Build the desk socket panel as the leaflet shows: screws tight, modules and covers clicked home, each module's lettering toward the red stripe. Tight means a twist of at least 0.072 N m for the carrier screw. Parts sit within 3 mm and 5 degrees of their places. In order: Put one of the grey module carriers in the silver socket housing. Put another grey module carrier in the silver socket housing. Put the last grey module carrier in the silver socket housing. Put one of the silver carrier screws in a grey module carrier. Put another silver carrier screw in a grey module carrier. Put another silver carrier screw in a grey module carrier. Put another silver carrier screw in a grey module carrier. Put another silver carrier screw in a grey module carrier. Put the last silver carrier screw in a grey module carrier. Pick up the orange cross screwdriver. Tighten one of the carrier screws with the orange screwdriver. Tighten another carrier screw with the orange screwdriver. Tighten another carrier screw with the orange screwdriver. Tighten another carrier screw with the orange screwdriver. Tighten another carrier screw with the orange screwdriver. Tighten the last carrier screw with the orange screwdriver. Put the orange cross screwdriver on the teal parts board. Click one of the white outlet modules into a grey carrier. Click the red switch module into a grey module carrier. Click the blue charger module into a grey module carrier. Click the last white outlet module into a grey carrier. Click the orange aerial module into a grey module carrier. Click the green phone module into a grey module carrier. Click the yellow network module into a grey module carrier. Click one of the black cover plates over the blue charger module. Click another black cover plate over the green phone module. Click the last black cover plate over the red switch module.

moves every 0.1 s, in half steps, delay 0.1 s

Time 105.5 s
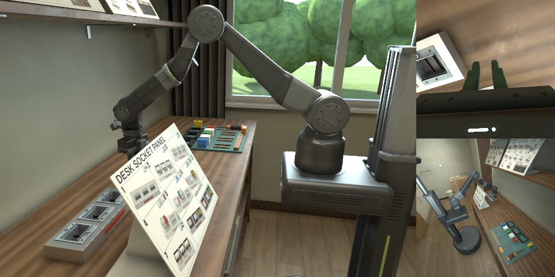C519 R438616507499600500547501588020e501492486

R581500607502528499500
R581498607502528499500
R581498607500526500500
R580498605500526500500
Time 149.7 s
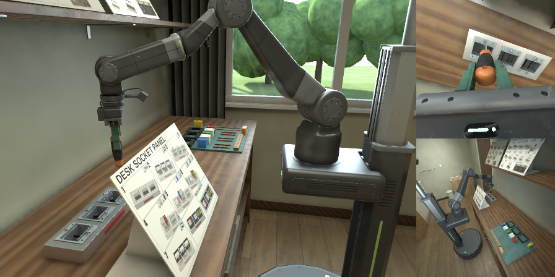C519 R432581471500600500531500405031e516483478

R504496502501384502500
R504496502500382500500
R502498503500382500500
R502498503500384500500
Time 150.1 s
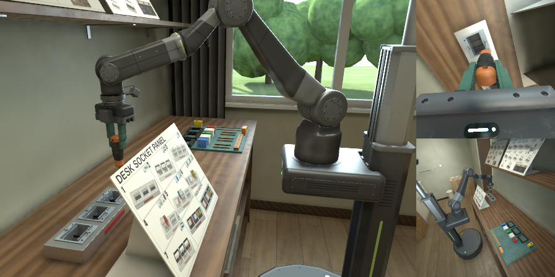C519 R432581471500600500593500464031e516483478

R504498502500384500500
R504496502500384500500
R504498502500392500500
R501504502500432500500
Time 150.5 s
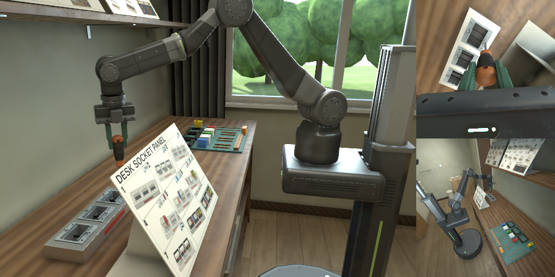C519 R432581472500600500587500550031e516483478

R501510502498484501500
R501508502498544501500
R503504500500594500500
R503502500502614499500
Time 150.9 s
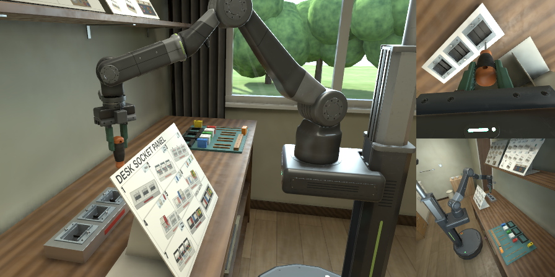C519 R432582472500600499578501562031e516483478

R501502502500618500500
R501502502500618500500
R501502502500618500500
R501502502500620500500
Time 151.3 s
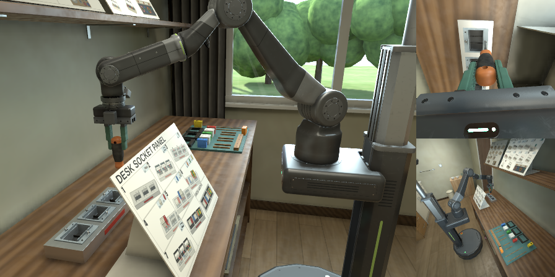C519 R432582471500600500598500481031e516483478

R502502503500620500500
R502502503500618500500
R502502503500618500500
R502502503500620500500
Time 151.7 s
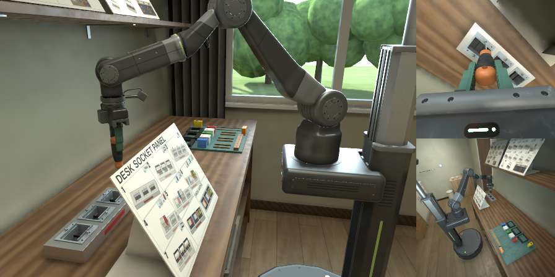C519 R432583472500600500547500412031e516483478

R502502503500620500500
R502502503500618500500
R502502503500618500500
R504502502500620500500
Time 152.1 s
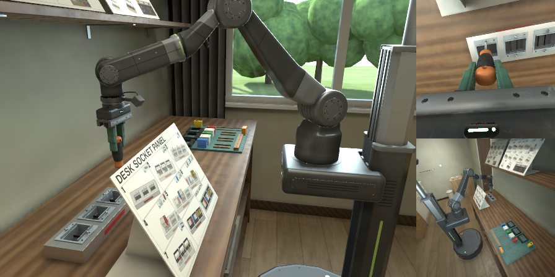C519 R432583472500600500461500408031e515483478

R504502502500620500500
R504502502500618500500
R504502502500618500500
R504502502500618500500
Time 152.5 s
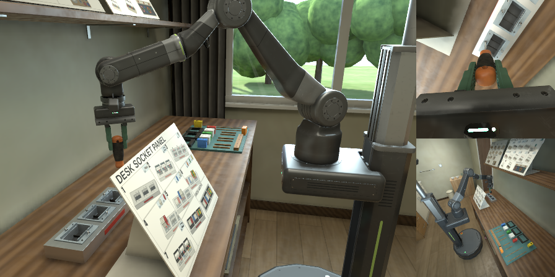C519 R432583472500600500404500472031e515483478

R504502502500620500500
R504502502500620500500
R503502500500610500500
R503502500500570500500
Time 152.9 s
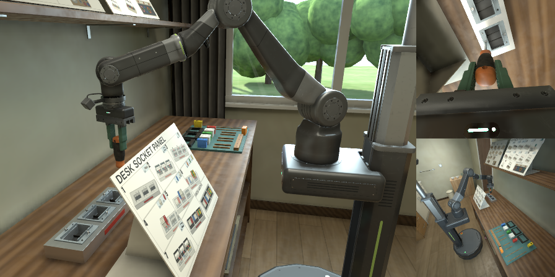C519 R432583472500600500418500557031e516483478

hold
hold
hold
R503496500
R503490500501494502500
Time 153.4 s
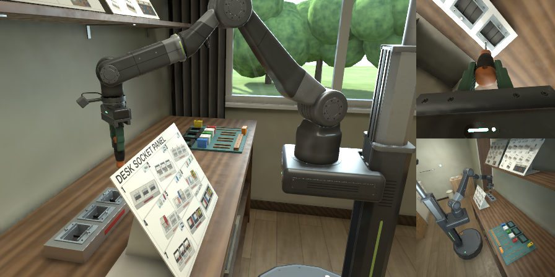C519 R432583472500600500439500579031e516483478

R501490502501452502500
R502492503500406500500
R502496503500388500500
R501498502500384500500
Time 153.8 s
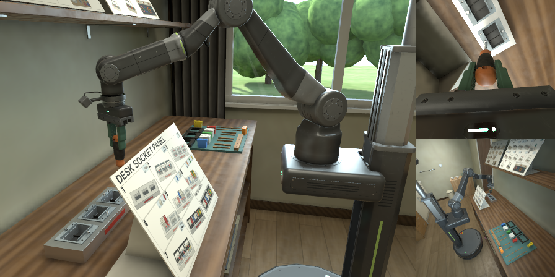C519 R432581472500600500415500552031e516483478

R501498502500384500500
R501498502500384500500
R503498500500384500500
R503498500500384500500
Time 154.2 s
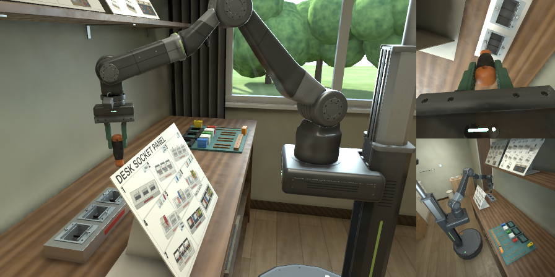C519 R432582472500600500405500467031e516483478

R503498500500382500500
R501496502500382500500
R501496502500384500500
R503498500500384500500
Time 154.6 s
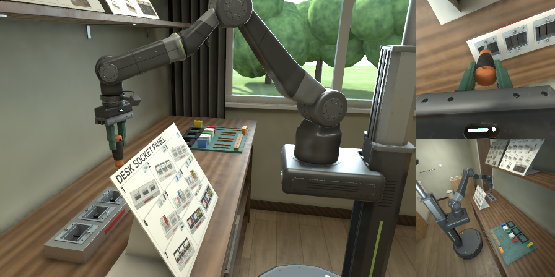C519 R432581472500600500466500406031e516483478

R503498500501382502500
R503498500501382502500
R503498500500384500500
R503498500500384500500
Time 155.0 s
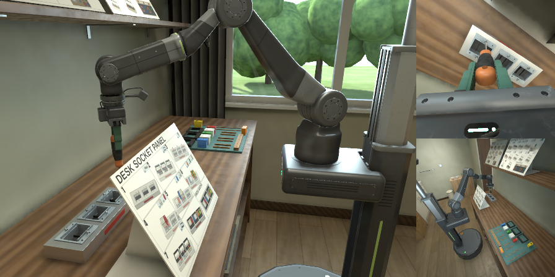C519 R432581472500600500552500414031e516483478

R504498502500384500500
R504496502500384500500
R503496500500384500500
R503498500501382502500
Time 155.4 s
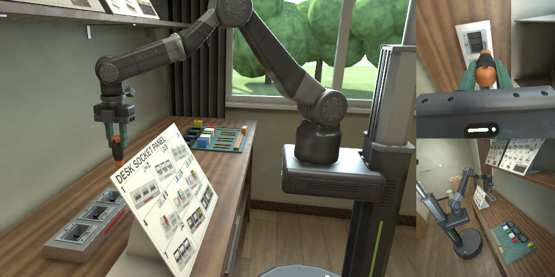C519 R432581472500600500599500485031e516483478

R504498502501382502500
R502498503500392500500
R502504503500434500500
R502510503500484500500
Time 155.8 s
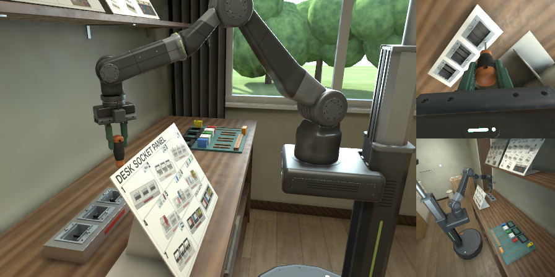C519 R432582472500600500571500570031e516483478

R503506500500544500500
R501504502500594500500
R501502502500614500500
R501502502500618500500
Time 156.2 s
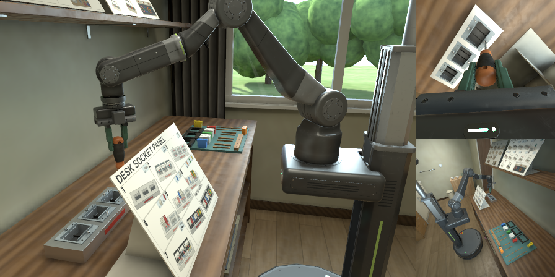C519 R432583471500600500594500535031e516483478

R501502502500618500500
R501502502500618500500
R501502502500618500500
R502502503500618500500
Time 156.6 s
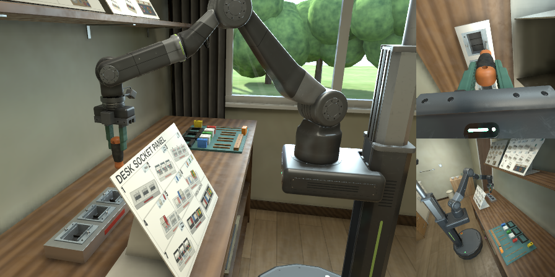C519 R432583471500600500591500459031e515483478

R502502503500618500500
R502502503500618500500
R502502503500618500500
R504502502500620500500
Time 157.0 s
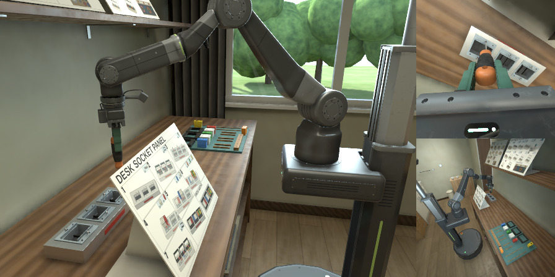C519 R432583472500600500526500403031e515483478

R504502502500620500500
R502502503500618500500
R502502503500618500500
R504502502500618500500
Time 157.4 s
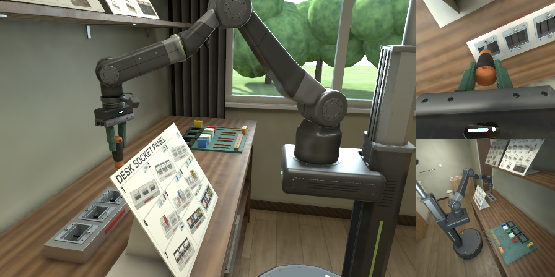C519 R432583472500600500441500419031e515483478

R504502502500618500500
R504502502500618500500
R503502500500618500500
R503502500500618500500
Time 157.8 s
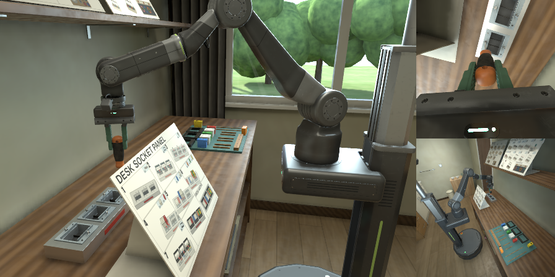C519 R432583472500600500400500494031e516483478

R503502500500618500500
R504502502500610500500
R504502502500570500500
hold
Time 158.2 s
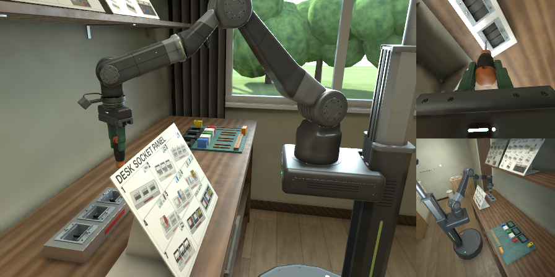C519 R432583472500600500431500572031e516483478

hold
hold
R503496500
R503490500500494500500
R501488502501452502500
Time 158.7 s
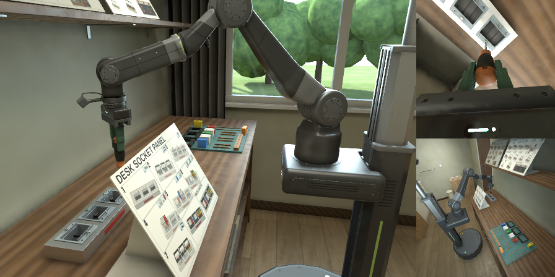C519 R432583472500600500439500579031e516483478

R501492502501406502500
R501498502500388500500
R501498502500384500500
R502498503500384500500
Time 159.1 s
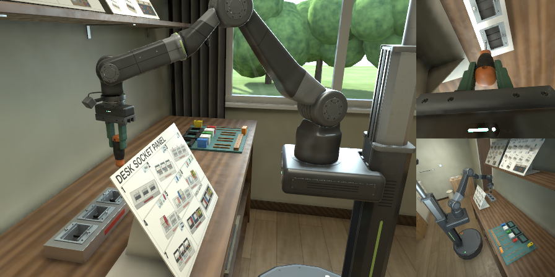C519 R432582472500600500406500533031e516483478

R503496500500384500500
R501498502500382500500
R501498502500382500500
R503498500500384500500
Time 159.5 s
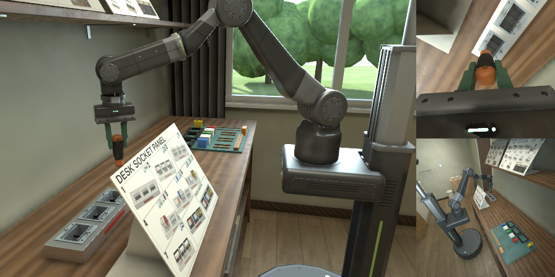C519 R432582472500600500415500447031e516483478

R503498500500384500500
R503498500500384500500
R501498502501384502500
R503498500501382502500
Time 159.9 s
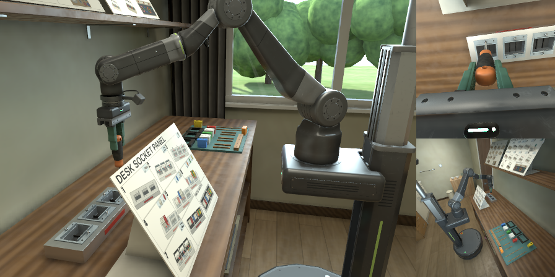C519 R432582472500600500498500400031e516483478

R503496500500382500500
R503496500500384500500
R504498502500384500500
R504498502501384502500
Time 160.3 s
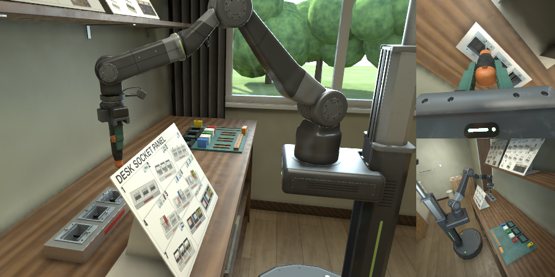C519 R432582472500600500576500436031e516483478

R503498500501384502500
R503498500500382500500
R504498502500382500500
R502498503500384500500
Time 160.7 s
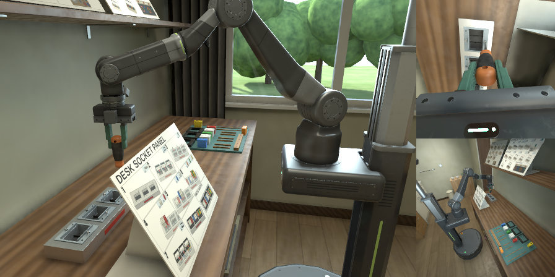C519 R432582471500600500600500508031e516483478

R502498503500392500500
R503504500500432500500
R503508500500482500500
R503506500500538500500
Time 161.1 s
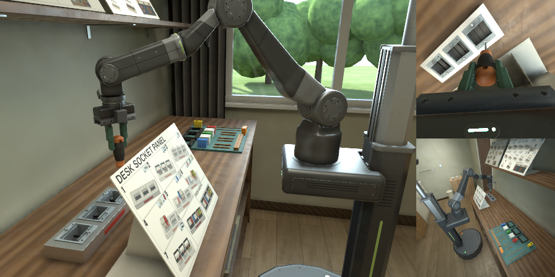C519 R432582472500600500569500572031e516483478

R502504503500580500500
R502502503500596500500
R501502502500598500500
R501502502500598500500
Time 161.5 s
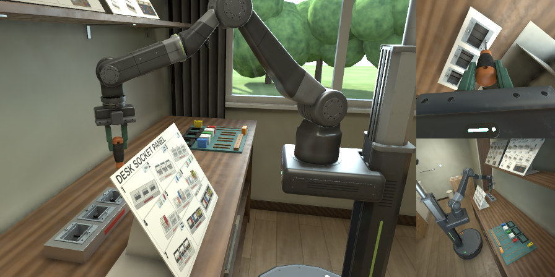C519 R432583471500600500594500533031e516483478

R501502502500600500500
R501502502500600500500
R501502502500600500500
R502502503500600500500
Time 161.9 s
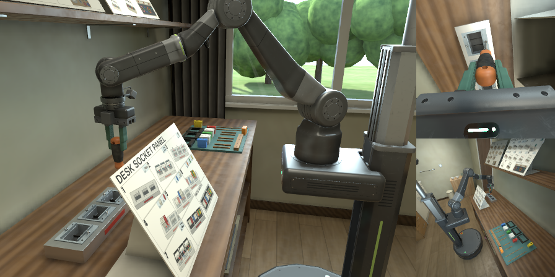C519 R432583471500600500588500452031e515483478

R502502503500598500500
R502502503500598500500
R502502503500592500500
R504502502500558500500
